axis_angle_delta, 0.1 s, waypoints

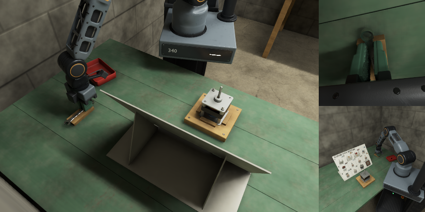R 441 -339 826, 1 0 -100, 43 90 0, 10. Base. Camera 967 16 1465, -66 -10 -74, -16 99 1

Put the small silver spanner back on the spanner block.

position: 0.0 0.0 0.0; gripper: 0.0
base: 0.0 0.0 0.0
